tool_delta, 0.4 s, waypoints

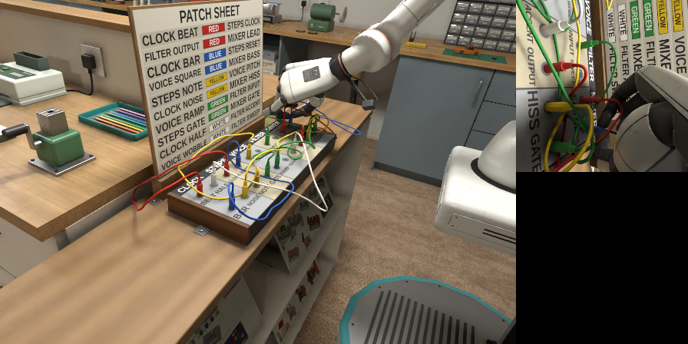R 109 355 903, -12 79 60, -98 -1 -18, 0, tips 23 53 154, 28 78 155, 9 63 94, -14 59 83, -31 58 75. Base. Camera 421, 3 51 86, 100 -6 0

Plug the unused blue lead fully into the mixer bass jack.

R502498502500499500509t502492501i497510501m500499511r500499509l501497509 B500500500
